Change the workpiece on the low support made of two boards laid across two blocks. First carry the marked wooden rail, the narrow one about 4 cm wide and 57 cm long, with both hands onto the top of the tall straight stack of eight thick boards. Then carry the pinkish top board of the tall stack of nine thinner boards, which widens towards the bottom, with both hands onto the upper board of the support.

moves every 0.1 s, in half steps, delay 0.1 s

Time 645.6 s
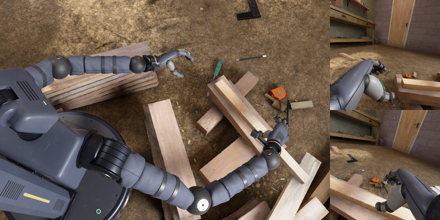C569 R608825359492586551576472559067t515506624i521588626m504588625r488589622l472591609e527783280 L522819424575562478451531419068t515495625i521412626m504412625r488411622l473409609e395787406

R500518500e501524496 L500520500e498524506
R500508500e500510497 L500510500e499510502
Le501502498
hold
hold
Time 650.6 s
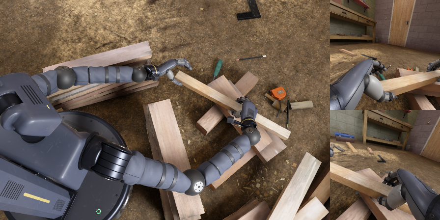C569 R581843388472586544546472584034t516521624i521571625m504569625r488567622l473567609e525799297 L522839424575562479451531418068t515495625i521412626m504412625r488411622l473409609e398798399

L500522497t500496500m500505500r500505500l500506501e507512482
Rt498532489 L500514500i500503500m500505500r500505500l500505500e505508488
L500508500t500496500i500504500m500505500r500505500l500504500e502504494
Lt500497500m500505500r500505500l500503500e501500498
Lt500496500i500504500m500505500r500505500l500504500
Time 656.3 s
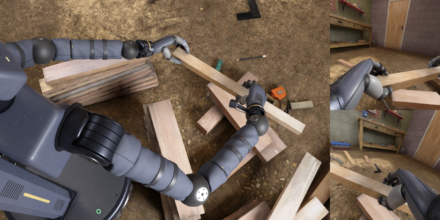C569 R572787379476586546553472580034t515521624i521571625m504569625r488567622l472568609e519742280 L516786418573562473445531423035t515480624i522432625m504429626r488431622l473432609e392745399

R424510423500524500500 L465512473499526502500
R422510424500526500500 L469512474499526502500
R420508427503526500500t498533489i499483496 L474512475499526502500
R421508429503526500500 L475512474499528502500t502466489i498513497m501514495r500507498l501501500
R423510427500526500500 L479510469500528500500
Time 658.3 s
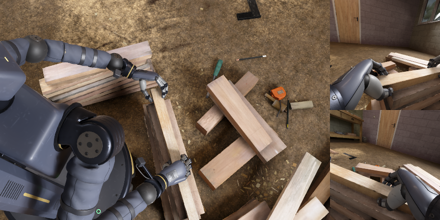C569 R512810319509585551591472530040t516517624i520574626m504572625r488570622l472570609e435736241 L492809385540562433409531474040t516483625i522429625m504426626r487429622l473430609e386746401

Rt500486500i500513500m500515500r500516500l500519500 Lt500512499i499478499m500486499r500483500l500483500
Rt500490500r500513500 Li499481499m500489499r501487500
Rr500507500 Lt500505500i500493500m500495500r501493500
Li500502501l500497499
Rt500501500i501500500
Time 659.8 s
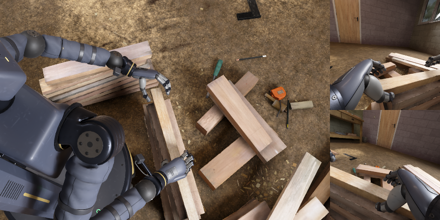C569 R511803322509586551591473530067t515505624i521588626m504588625r487588622l472591609e431735241 L492803385540563433408531474068t515495624i521411626m504411626r488412622l473411609e383743405

R472448558514484517500t500496500i500505500m500504500r500505500l500504498e546484470 L452446514497486500500t500504501i500496500m500496500r500496500l499495498
R463474566517480520500t500487500i500513500m500513500r500512500l500510495e563498475 L436472517497480500500t500512501i500488500m500488500r500488499l499490496
R458496569520480520500t500487500i500514500m500513500r500512499l500510495e572508482 L428496518498478499500t500513500i500487500m500487500r500488499l500491496
R459504567519478518500r500509499e581512490 L425508518496476499500r500490500l500493497
R462506567520476517500l499506497 L428510518496476499500l499494497
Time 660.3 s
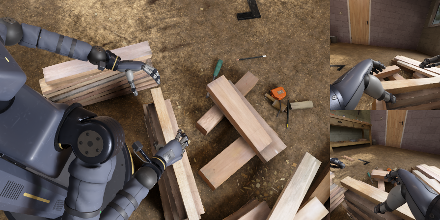C569 R502792338490578561590481539090t515494625i521600626m504599625r487598622l473596607e443733236 L479792389550562439414531460090t515505625i521400626m504401626r488402622l473405607e362741414

R462508567521476515500t500499500r500502500 L431512517497474500500r500498500l499494497
R460508566520474514500 L431510517497474500500
R460508566518474510500 L429510516496472499500
R462508567519474508500 L431510517496470499500
R461506569518472507500 L429510516496470499500
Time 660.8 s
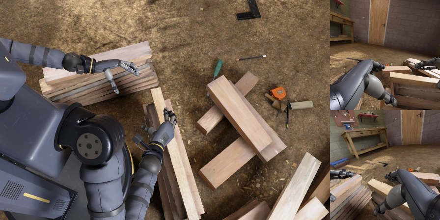C569 R490794357464563569581484557094t515491624i521601626m504602625r487603621l473599605e469738238 L460795394564560452427529438095t515508624i521399626m504398626r488397622l473401605e336749402

R461508569517470504500 L429510516496470499500
R459508570517470501500 L429510516496468499500
R459506570514470499500 L428510518496466499500
R458504572512468495500 L426512516496466499500
R457504573511468493500 L429512516496466499500
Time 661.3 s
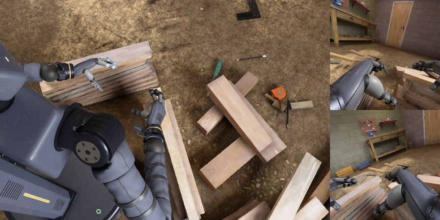C569 R478796376443551565563475574095t515491624i521601626m504602625r487603621l473599605e497745256 L440797400576558471449526418095t515508624i521399626m504398626r488397621l473401605e316757377

R457504573508468491500 L429510516496466499500
R455504572505468488500 L429510516496468499500
R456502571503468487500 L432510516497468497500
R458502572502470486500 L435510516498468499500
R458502572500470484500 L435510516497470500500
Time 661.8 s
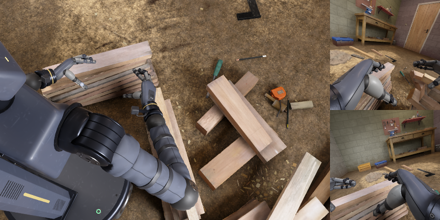C569 R465797395430553549535465587095t515491624i521601626m504602625r487603621l473599605e515748284 L420800405582557495477523405095t515508624i521399626m504398626r488397621l473401605e309758347

R455502572496470483500 L435510516496470499500
R456502571493470484500 L435510516496472499500
R455502569493470484500 L436508514497474500500
R456506571491472482500 L436510517497474500500
R456510571489472483500 L435512518498474499500
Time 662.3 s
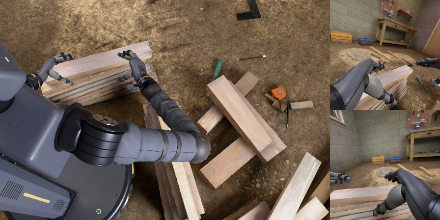C569 R454799412428563529507465594095t515491624i521601626m504602625r487603621l473599605e523741318 L403802410581558513501521402095t515508624i521399626m504398626r488397621l473401605e311756325

R456516571487474481500 L433512517498476499500
R456522571485474480500 L431514517497476500500
R460532566486476483500 L433518517497478500500
R467540558487480484500 L439522517497482500500
R478540539 L456524512
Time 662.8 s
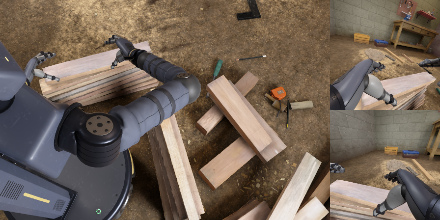C569 R441805432436577500475479595095t515491624i521601626m504602625r487603621l473599605e512724359 L382806416575558532526518405095t515508624i521399626m504398626r488397621l473401605e317754313

R486532522498498496500 L476524506
R495520506 L492514504
R499506502
hold
hold
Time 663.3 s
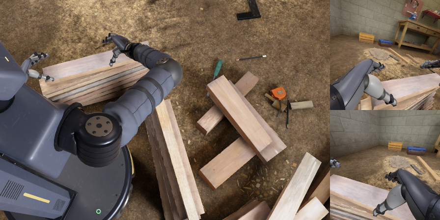C569 R438812438440580495470484594095t515491624i521601626m504602625r487603621l473599605e501725368 L376811418574558534530518406095t515508624i521399626m504398626r488397621l473401605e318755313

R500512500 L500512500
R500526500 L503526500
R501540498 L503540500
R503548500 L502548501
R500542500 L502544501
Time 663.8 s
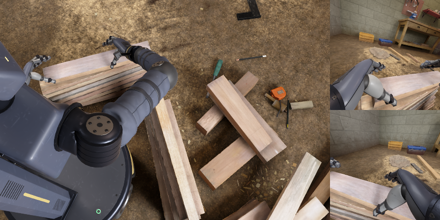C569 R438819438440580495470484594095t515491624i521601626m504602625r487603621l473599605e498729367 L376818418574558534530518406095t515508624i521399626m504398626r488397621l473401605e322757314

R502532501t500505500i500499499m500496500r500495500l500495502 L502534501t500496500i500500499m500503499r500504500l500504502
R502522501i500499499m500495500r500494500e481524492 L501522498t500495500i500501499m500504499r500505500l500505502
R500514500t500505500i500499499m500495500l500495502 L500514500t500495500i500501499m500505500r500505500l500505502
R500510497t500505500i500502499m500495500r500494500l498501500 L500508500500498500500t500496500m500506501r500505500l500503501
Rt500505500m500495500r500494500 Lt500495500m500506500r500505500l500506502
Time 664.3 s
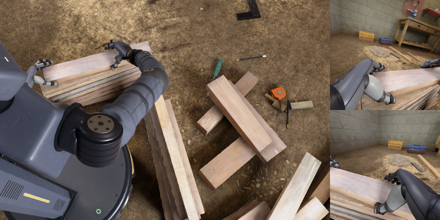C569 R438825439440580495470483594084t515497624i521595627m504597625r487597621l475594607e491736366 L376825418574558534530518406084t515503624i520405627m504403625r488402621l473406607e327760316

Rt500505500i500504498m500495500r500494500 L500500500t500495500m500505500r500505500l500511502
Rt500505500i500509498m500495500r500494500 Lt500495500i501491498m500505500r500505500
Rt499500500m500495500r500494500 Lt500495500m500505500r500505500l500506500
Rm500495500r500494500l499499500 Lt500501500m500505500r500505500l500499500
Rt500499500m500495500r500495500 Lt500501500i500496499m500505500r500505500
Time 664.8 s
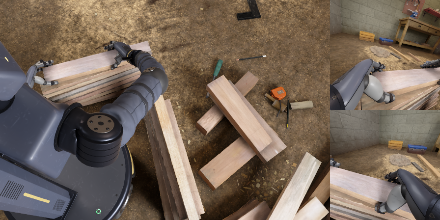C569 R438825438440580495469483594079t515501624i521601626m504589625r488587621l473597606e490737366 L376825418574558535530518406078t515498624i521399626m504411625r488410621l473415609e328761316

Rm500495500r500495500 Lt500494500i499500500m500501500r500498500l500493500
Rm500495500r500500501 Lt501479500i499507502m500503500l500493499
Rt500509501i500499500m500499500r500506500l498498501 Lt502467497i499515503m500507499
Rt500523500i500492502m500497499l498498501 Lt502465496i500516503m500510499
Rt501535498i499486503m500492499l499497501 Li500512502m500516498r500502500l500502501
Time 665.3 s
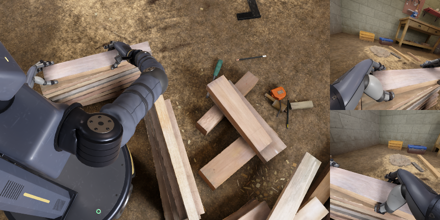C569 R438825439440580495469483594077t515501624i521599626m504586625r488588622l474595607e490736366 L376825418574558535530518406069t515492625i520407628m504408626r488409621l472407608e328761315

Rt501535497i500488502m500490499r500499500 Lt502469495i500510501m500519497r500507500
R500504497i500492501m501488498r500495500 Ll500503501
Rt500533496m501487498 Ll501503501
Rr500499500 Lr500506500
R500498497r500503500l499495502 L500494500
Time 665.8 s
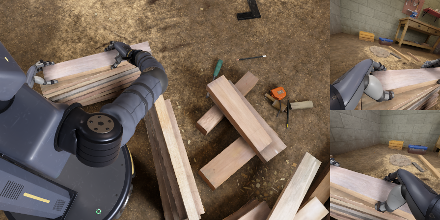C569 R438825438441580495468483593069t516504625i521590628m504587625r488587621l474596606e490736366 L376825418574558535530518406068t515492625i521409628m504409625r487410621l472408608e327761316

R500490497 L500484500l501504501
R500474500r500501500 L500470500l501502501
R499456502r500497500 L500458500r501506500l501503501
R499446502 L500454500
R502446501 L500456500
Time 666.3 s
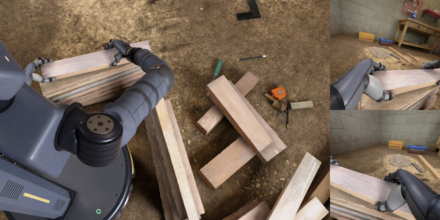C569 R438819438441580494469484594069t516504625i520590628m504587625r488588621l473595607e495732366 L376818418574558534530518406067t515492625i521410628m503409625r487411621l472408608e323758314

R502460501t499533496r500502500 L500466500
hold
R500494500 L500498500
Rr500499500l500496501 Li498506500
hold
hold
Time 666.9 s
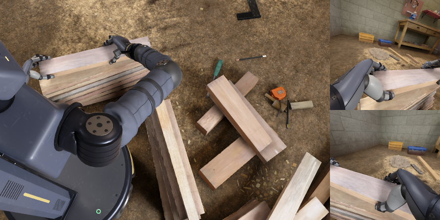C569 R438813438440580494469484594069t515504625i520590628m503587625r488588622l473595607e501726367 L376813418574558534530518406067t515492625i521410628m503409625r487411621l472409608e320756313

hold
R500496500502504501500r500501500 L499500502
L499500502500496500500
hold
Rt499534496m501488498r500499500
hold
R504496501 L503498500
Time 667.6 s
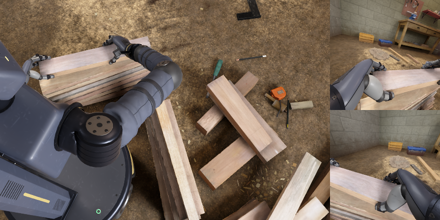C569 R438813438440580495469483594069t515504625i520589628m503587625r488588622l473595607e501727366 L376813418574558534530518406068t515492625i521410628m503410626r487411622l472409608e320756313

R518492497499504502500r500501500l500496502 L514494499
R533486491499506502500 L530490499498500499500
R555480484502508501500 L549482497500502500500
R573476478502510501500t500533496r500499500l500498501 L565476497500504500500
R587472474500512500500 L578474497500508500500t503467495i497506501m502517498
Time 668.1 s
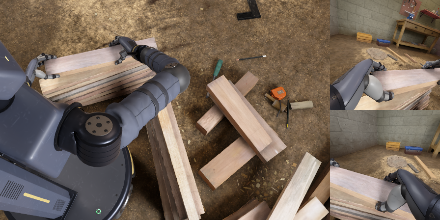C569 R447811435440580497473483595069t514504625i521590628m503587626r488588622l474595607e507725363 L385810418575558532527518405068t514493625i521410628m504410626r487411622l472409608e321757314

R594470472500514500500 L584472500500510500500
R595468470502514501500 L585472501500510500500
R594468469502514501500 L586470504500510500500e500520550
R594468469500516500500 L586470504498512499500e498520561
R593468471500516500500 L586470507498512499500e510522563
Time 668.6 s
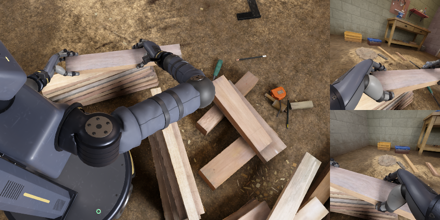C569 R473803428440580504485483597069t514505625i521590628m503588626r488588622l474596606e524717349 L409803418578558523516518403068t515493625i521410628m504410626r488411622l472409608e323762323

R594470469500516503500 L587472508500514500500e520522564
R594470466500518503500 L587472508499514502500e524522567
R594470466500518500500 L590472508499514502500e530520573
R592468468500518500500 L592470509500514500500e536518575
R592468468500518500500 L592470512500516500500e545516574
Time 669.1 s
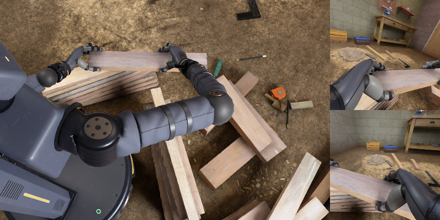C569 R499796419441580513500484599069t514505625i521590628m503588626r488588622l474596606e535709334 L434795419581558511500518402068t515492625i521410628m504410626r488411622l472409608e328768343

R594470466500518500500 L593470510500516500500e552512575
R592468468502518501500 L595470512498514499500e558506574
R592468468502520501500t502532496m502486498r499499500l499497501 L595470512498514499500e565502572
R591468467500520500500 L596470510499516502500e569496571
R591468467501518498500 L597470509499514502500e572490566
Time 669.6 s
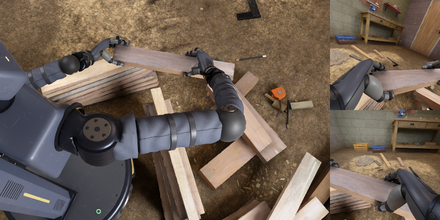C569 R524788410444580523517484597069t514504625i521590628m504588626r488588622l474596606e540702320 L460788422582558497484517403068t515493625i521410628m504410626r488411622l472409609e342770365

R589468468500518500500m501487498l499496502 L597470509500514500500e576486561
R588470470502518501500r500501500e504492464 L597472509500514500500e580482557
R587468471502518501500e502500463 L597470509500512500500e583476551
R587470468500516500500e502498470 L598470504500512500500e585468545
R588468470501516498500r500499500 L598470504500512500500e587464542
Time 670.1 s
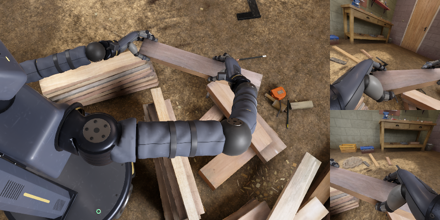C569 R549781402448580531532484593069t514504625i521590628m503588626r487589622l474596607e542698310 L487780423580558484469517407068t515492625i521410628m504410626r488411622l472409609e362765383

R587468471501516498500 L598470504500510500500e590458536
R587468471500514500500e501502490 L599470500500510500500e588448538
R586468473502514501500 L596470497500510500500e586432544
R580472473502514501500 L591472498498508499500e583424541
R572472477501510498500 L582474499498506499500e582422530
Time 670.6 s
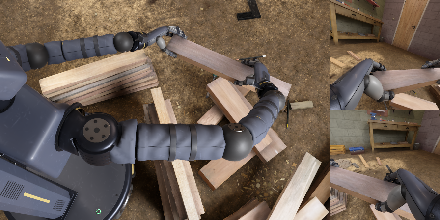C569 R573773394452580538543484589069t514504625i521590628m503588626r487588622l474596607e542698306 L515773423577558474457518411068t516492625i521410628m504410626r488411622l472409609e386750396

R554478483501508498500 L562480497499504502500
R537484490 L541484498
R519488495500504500500 L520490498500498500500e524474502
Le509486505
Le504500501
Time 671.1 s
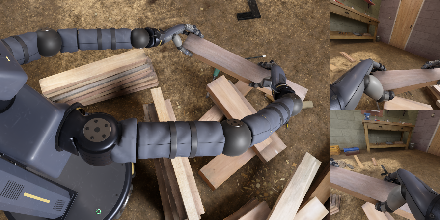C569 R585770391454580539546484587069t514505625i521590628m503588626r487588622l473596607e542699310 L527770422576558471454518413068t515492625i521410628m504410626r488411622l472409609e401735401

L499498502e500504497
Le503502497
Le503502497
Le500504497
Le500504497
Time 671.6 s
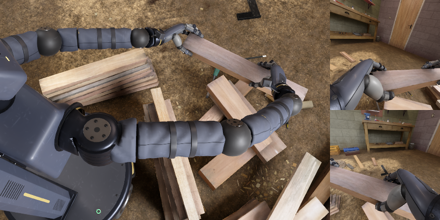C569 R584770391455580539546484587069t514505625i521590628m503588626r487588622l473596607e542699310 L527770422576558471454517413068t515492625i521410628m504410626r488411622l472409609e401735401

Le500502497
R500492497 L498496499e500502497
Le500504497
Lt501467494i497506500m501517497r501506500l502502501e501504496
Le501502498
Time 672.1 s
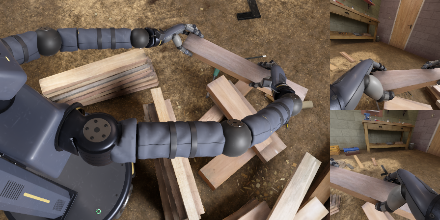C569 R584770391455580539546484587069t514505625i521590628m503588626r487588622l473596607e542699309 L527769422576558471454518413068t515492625i521410628m504410626r488411622l472409609e401735401

Le504504498
Le501504496
Le503504497
R500496500 L499498502e501504498
R500502500e500510500 L499504502e501510498
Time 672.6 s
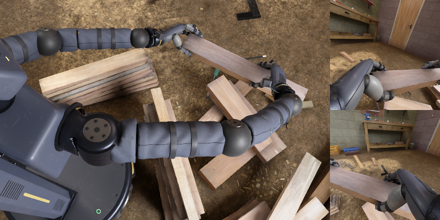C569 R584770391455580539546484587069t514505625i521590628m503588626r487588622l473596607e542699309 L527770422576558471454518413068t515493625i520410628m504410626r488411622l473409609e401735401

R500510500e500518500 L500514500e500520497
R501520498e500526497 L500524500e500530497
R501526498t502532496i499493500m502486497l500496501e500532497 L500530500e500536497
R501532498e500538500 L500536500e501540496
R500540500l500498501e499544502 L500544500e502544494
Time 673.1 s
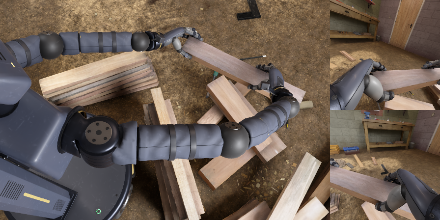C569 R585776391454580539546484587069t514505625i520590628m504588626r487588622l474595607e542704310 L527776422576558471454518413068t515493625i520410628m504410626r488411622l473409609e401740401

R500546500i499493501l499496502e499548502 L499548502e501546493
R500540497e500542500 L497542500e501544496
R500532497503502500500r500498500l499497501e501536498 L498534499e500540497
R500526500l500496501e500534497 L500532500e501540498
R500530500e501538496 L500534500e501542498
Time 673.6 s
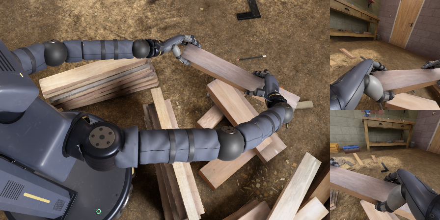C569 R584789391454580539546483587069t515504625i520590628m504588626r487588621l473596607e541716311 L527788422576558471454518413068t515493625i520410628m504410626r488411622l473409608e401751400

R500534500r499501500l500495502e500540497 L500538500e500544497
R501536498e501540498 L500538500e501544496
R500534500e500538497 L500538500e500544497
R500534500e500540497 L500538500e500544497
R500534500r501499500e501540496 L499536502e500544497
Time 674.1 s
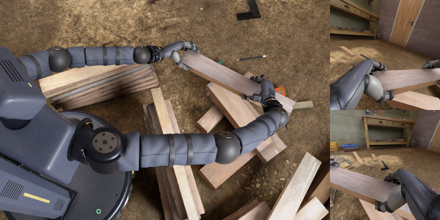C569 R584800391455580540546483587069t515504625i520590628m504587626r487588621l474595607e541728311 L527800422576558471454517413068t515493624i520410628m504410626r488411622l473409609e401762400

R501532498e501538496 L500534500e500542497
R501534498e500538497 L500538500e501544496
R501534498e500538497 L500538500e501544496
R500532500e501538496 L499536502e500542497
R500530500e501536496 L499532502e498540499
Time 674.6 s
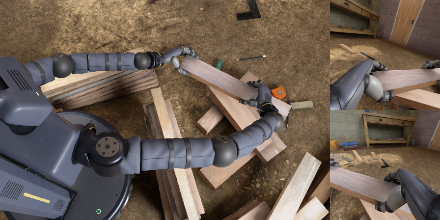C569 R585811391454580539546483587069t515504625i520590628m504587626r488588621l474595607e541739311 L527811422576558471454517413068t515493624i520410628m504410626r488411622l473409609e401774400

R501534498e500538497 L500536500e500542497
R501536498e500540497 L500540500e501544496
R500532500t501533496i501494501r500501500l499497501e501536496 L500536500e500542497
R500530500e501536496 L499534502t500467495r501505500e500542497
R501530498e500536497 L500534500e500542497
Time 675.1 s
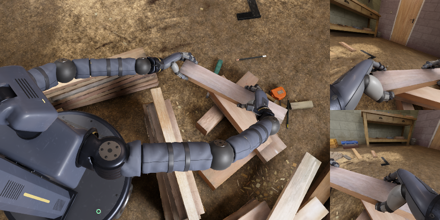C569 R584822391455580540546483587069t515504625i520590628m504587626r488588621l474595607e541750311 L527822422576558471454517413068t515493624i520410628m504410626r488411622l473409609e401784400

R501534498r500498500l499495502e500538497 L500538500e501544496
R500534500e500538497 L500536500e501544496
R500532500e500536497 L500534500e500542497
R500530500r500502500e500536497 L500534500e500542497
R500532500e500538497 L500536500e500542497
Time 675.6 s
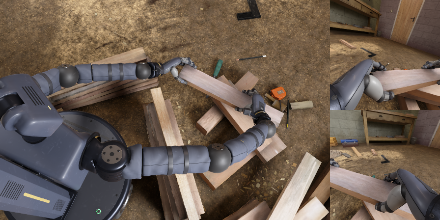C569 R584833391455580540546483587069t515504625i521589628m504587626r488587622l474594607e541760310 L527832422576558471454517413068t515493625i520410628m504410626r488411622l473409609e401795400

R501532498e501536496 L500534500e501542498
R501524498r500498500l500496501e501532493 L502526501e499540502
R500514500r500496500e502522491 L500516503e499532502
R500506500e501514496 L499508502e499518502
Rm501487498r500502500 Le500508497
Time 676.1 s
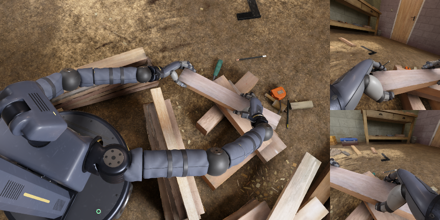C569 R584841391455580540546483587069t515504625i521589628m504587626r488587622l474594607e542770310 L527840422576558471454517413068t515493625i520410628m504410626r488411622l473409608e401805401

L500500500e502504494
Le502504494
Ri500495500r500498500 Le501504496
Le501504496
Le501504496
Rt500534496r499502500 Le501506496
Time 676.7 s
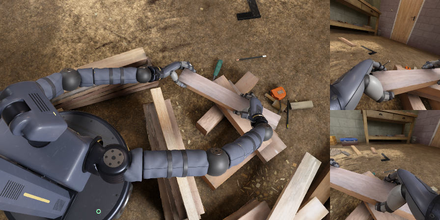C569 R584841391455580540546483587069t515503625i521588628m504586626r488587622l474594607e542770309 L527841422576558471454517413068t515493625i520410628m504410626r488411622l472409609e401805401

hold
R501498498499502502500 L500502500
R501502498i500497500m501488498r500498500 L500504500
R500506500 L502508501
R500506500 L502508501500502500500t500478498i498504500m501511498r501503500l501501500
